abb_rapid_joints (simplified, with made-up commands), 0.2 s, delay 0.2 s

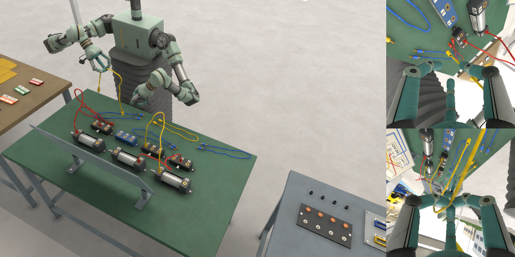R joints 82 25 -56 119 -115 90 72, 411 62 385, 6 71 -71, -100 9 0, 6, tips 0 -11 132, 9 7 132, -10 6 132. L joints 26 44 -1 130 133 -128 -92, 399 224 230, 21 -58 -79, 95 -7 31, 40, tips 0 28 147, 24 -14 147, -25 -14 146. Torso joints 435. Base. Camera 1329 1013 1234, -64 -28 -71, -46 89 6
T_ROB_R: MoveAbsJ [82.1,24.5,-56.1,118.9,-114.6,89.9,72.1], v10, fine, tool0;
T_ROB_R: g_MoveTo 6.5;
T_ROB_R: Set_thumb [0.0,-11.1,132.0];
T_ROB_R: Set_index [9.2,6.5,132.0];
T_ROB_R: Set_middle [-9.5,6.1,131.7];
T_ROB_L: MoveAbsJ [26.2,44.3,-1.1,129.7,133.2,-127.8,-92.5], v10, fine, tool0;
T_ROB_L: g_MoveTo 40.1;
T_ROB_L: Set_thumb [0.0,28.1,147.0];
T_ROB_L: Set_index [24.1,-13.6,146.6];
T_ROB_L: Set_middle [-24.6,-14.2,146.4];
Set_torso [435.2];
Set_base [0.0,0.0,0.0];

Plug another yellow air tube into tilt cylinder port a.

T_ROB_R: g_MoveTo 0.0;
T_ROB_R: Set_thumb [0.0,-7.7,130.0];
T_ROB_R: Set_index [4.7,3.4,129.0];
T_ROB_R: Set_middle [-5.6,2.6,129.1];
T_ROB_L: g_MoveTo 39.8;
T_ROB_L: Set_thumb [0.0,28.4,146.9];
T_ROB_L: Set_index [24.4,-13.9,146.5];
T_ROB_L: Set_middle [-24.5,-14.1,146.5];
